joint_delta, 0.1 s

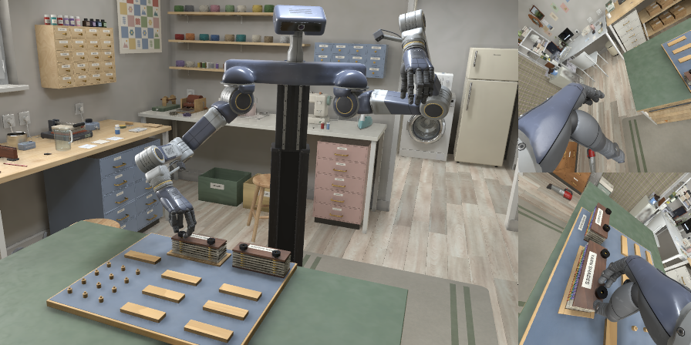R joints 58 52 -60 68 76 -80 -63, 533 -323 918, 0 0 -100, 54 84 0, 30, tips 15 24 124, 24 69 125, 7 70 125, -10 40 66, -21 40 59. L joints 60 99 -32 91 80 -115 26, 442 324 1332, 0 0 -100, -100 0 0, 96, tips 15 12 123, 21 -106 124, 4 -106 125, -13 -107 122, -28 -104 102. Torso joints 637. Base. Camera 1756 -21 1482, -96 -6 -29, -7 100 3

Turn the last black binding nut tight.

R412573511344582388248501t500500500i500500500r500500500l501499501 B500500500
